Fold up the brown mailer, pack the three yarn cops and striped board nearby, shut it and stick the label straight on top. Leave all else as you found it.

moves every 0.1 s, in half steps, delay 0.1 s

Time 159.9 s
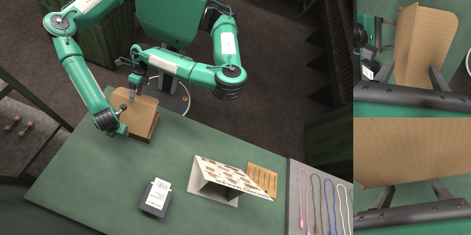C563 R456702319504599513595500470079e409616387 L474673352485587453526549583075e559599332

L490550463
L491548469502500500500
L496548484511500495500e500528500
Re505498497 L502544498519500494500e502522498
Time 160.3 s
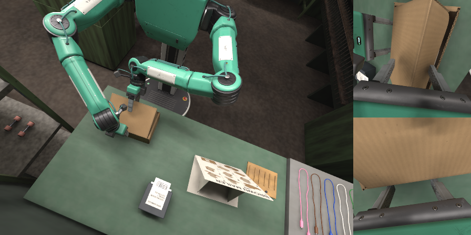C563 R456702319504599513595500470079e409616387 L472683347485588454526548584075e560607332

L500530502527500492500
L501518504532500489500
L504518509534500488500
L505516515533500491500
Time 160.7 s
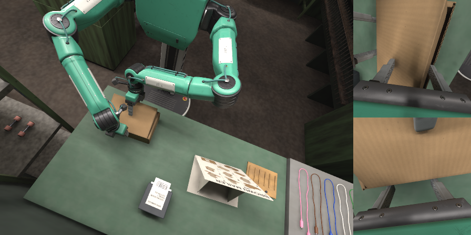C563 R456702319504599513595500470079e409615387 L473690347493596474529527592076e561610331

L507522523533500491500
L508526527527498492500
L506528519521498493500
L505526511516500496500
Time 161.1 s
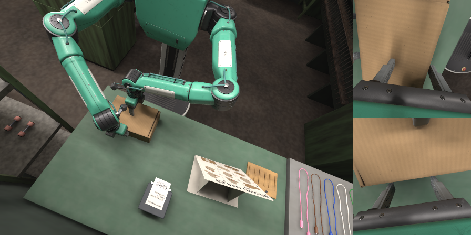C563 R456702319504599513595500470079e409615387 L474695351498600494529507595075e562615331

L501516506510500498500
hold
hold
L501468504504500499460
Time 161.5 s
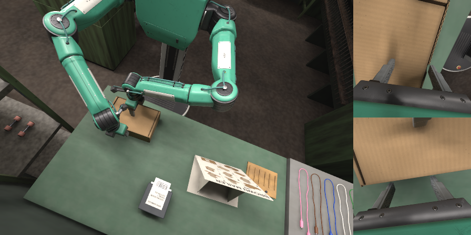C563 R456702319504599513595500470079e409615387 L474698352500600498529502596075e562618332

L505434497500502500460e512464497
L519434465485502505460e530450495
L536460432469502509481
L551484400458502514500
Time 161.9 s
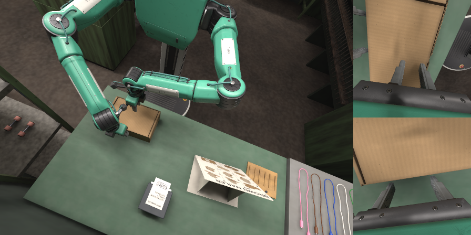C563 R456702319504599513595500470079e410614387 L477688347497600491530509595030e565611331

L557490382451502517500
L564496375447502518500
L564494375445502519500e591502510
L562496377445502519500e587512513
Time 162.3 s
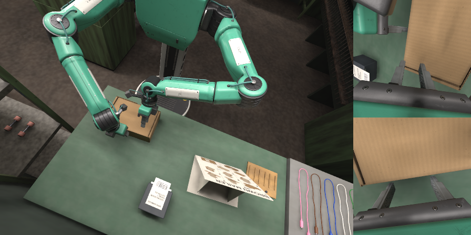C563 R456702319504599513595500470079e409615387 L488686325487592462529540587030e583608332

L559498382447502518500e579524515
Re507500496 L561504381447502518500e576536520
L562514383447502520500e566552522
L562520383447502520500
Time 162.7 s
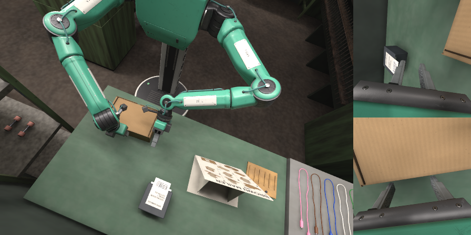C563 R456702319504599513595500470079e409615387 L503686296474564427521577560030e601612335

L559528390449502520500
L558538395449502518500
L556544405455502516500e512574518
L533530445472502511500
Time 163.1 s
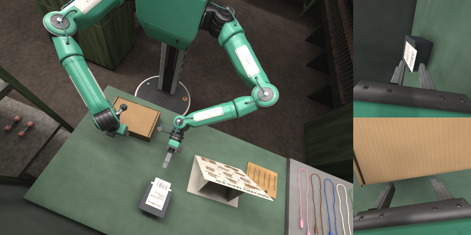C563 R456702319504599513595500470079e409615387 L516694273466529411511596527030e612626341

L510510481
hold
hold
hold
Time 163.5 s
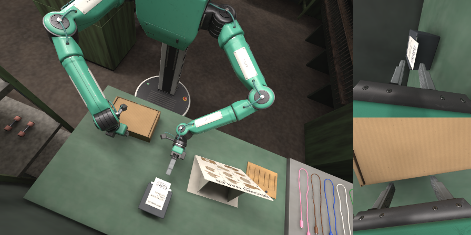C563 R456702319504599513595500470079e409615387 L519696268465521409508598519030e612632342

hold
L499502506
L498504509
L495506495
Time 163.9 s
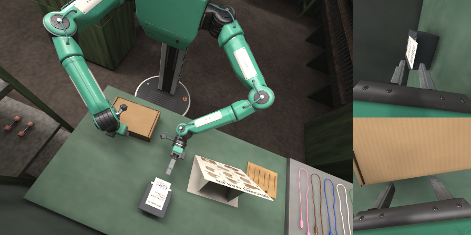C563 R456702319504599513595500470079e409615387 L519697268465521409508598519030e612632342

L488504476
L485504469
L488504472
L493500485
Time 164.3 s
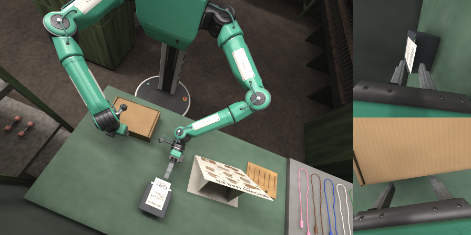C563 R456702319504599513595500470079e409615387 L517699263465521409508598519030e609634341

hold
hold
hold
hold
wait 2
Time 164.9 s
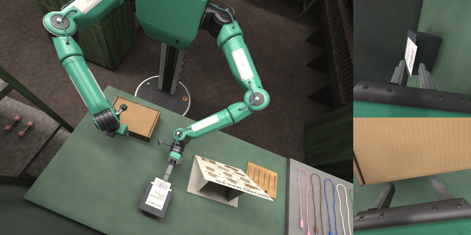C563 R456702319504599513595500470079e409615387 L516699262465521409508598519030e608634341

L498494502
hold
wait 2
L500498502500500500469
hold
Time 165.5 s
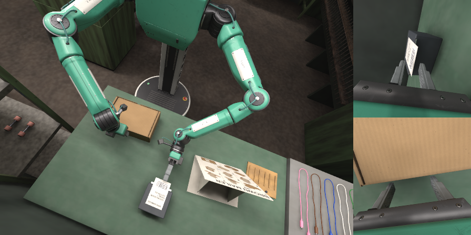C563 R456702319504599513595500470079e409615387 L516698262465521409508598519030e608634341

hold
hold
L499488504
L499474504e499486496
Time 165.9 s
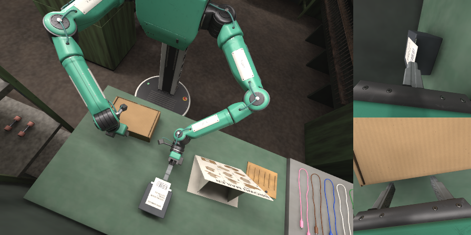C563 R456702319504599513595500470079e409615387 L516698262465521409508598520000e608634341

L499452504e507472496
L500434510e516464498
L502424518e521462501
L502422528e526460504
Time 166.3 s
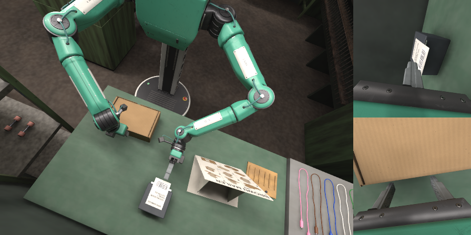C563 R456702319504599513595500470079e409615387 L516692262465521409508598519000e610628341

L495440552e517474504
L486470583e509496504
L481492605500498500500e496512501
L478498612e489516498
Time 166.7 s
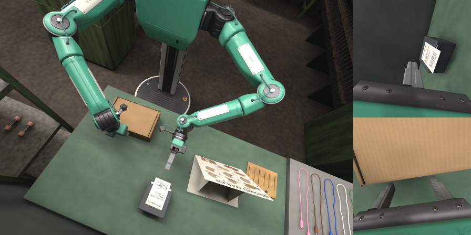C563 R456702319504599513595500470079e409615387 L515678273465521409508598520000e615622342

L479500614500498500500e485516495
L480498611498496500500e478522493
L479498614e467528491
L477498614e463530490
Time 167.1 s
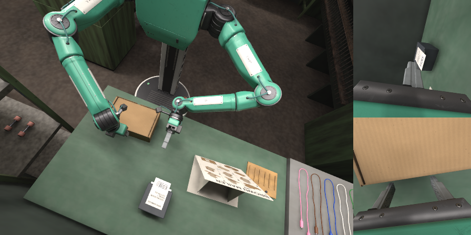C563 R456702319504599513595500470079e409615387 L511678297467521408507598520000e613626342

L478498612500498500500
L479498614500496500500
L478498612e440544489
L478498612500498500500e428546492
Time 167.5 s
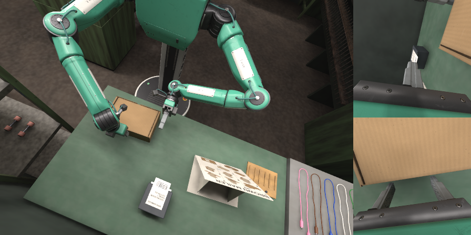C563 R456702319504599513595500470079e409615387 L507678320469521407507598520000e605633340

L465500598500498498500e416550492
L443504574e401550496
L421506551e391542500
L408506537e390536504
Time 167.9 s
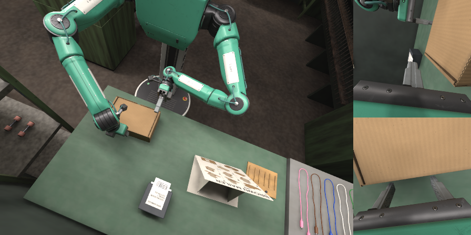C563 R456702319504599513595500470079e409615387 L501678339470521407507598520000e588644338

L401508533e394534510
L400506531e399528515
L425504523e423518515
L464500512
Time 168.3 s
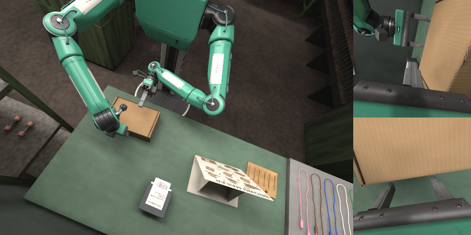C563 R456702319504599513595500470079e409615387 L478680347470521407507598520000e565651339

L493498504
L502498502
hold
hold
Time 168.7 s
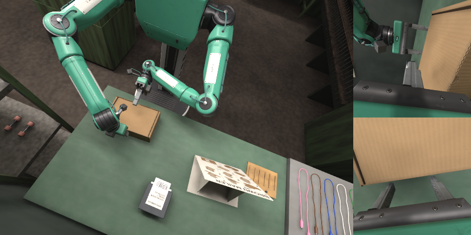C563 R456702319504599513595500470079e409615387 L474680348470521407507598520000e560652340

hold
L502500502
hold
hold
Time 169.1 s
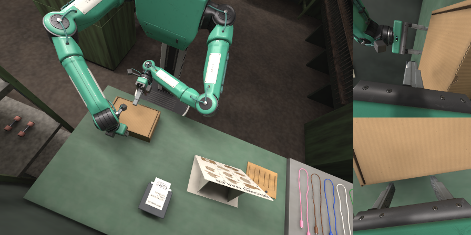C563 R456702319504599513595500470079e409615387 L474680348470521407507598520000e560652340

hold
L529496456500500500530
L556492411
L573486389500502502500e624440476
L574486393e622436485
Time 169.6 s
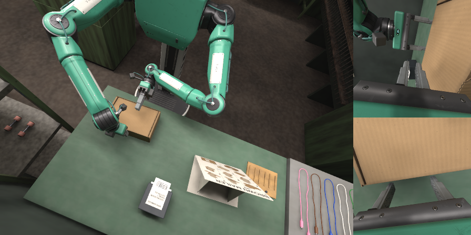C563 R455702319504599513595500470079e409615387 L479680339470521407507598520025e570648338

L569486398500502500500e614440495
L569490396498502500500e610450506
L566498395498502500500e599456512
L564508393500502500500e584462516
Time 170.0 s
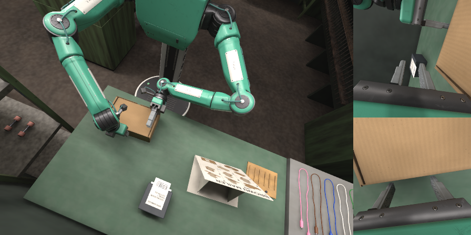C563 R456702319504599513595500470079e409615387 L495678316468521407507598520030e595636337

L559518390500502500500e569472517
L554528393500502500500e551482515
L548542397
L544554398500502500500
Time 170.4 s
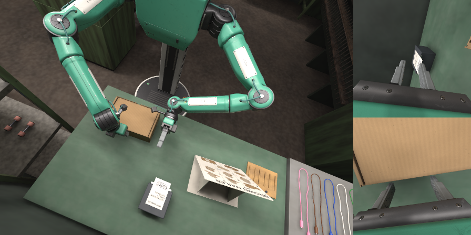C563 R456702319504599513595500470079e409615387 L508682293467520408507598519030e610630341

L538564403
L533564410e487520499
L518542445500502498500
L505512485
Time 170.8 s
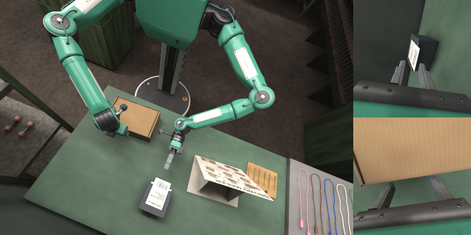C563 R456702319504599513595500470079e409615387 L517695271466521408507598519030e612633342

L497498505500500500500
hold
L497498503
hold
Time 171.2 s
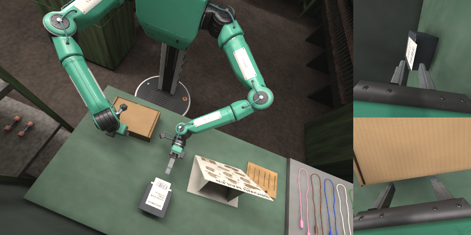C563 R456702319504599513595500470079e409615387 L518697269465521409507598519030e612633342

hold
L497496503
hold
hold
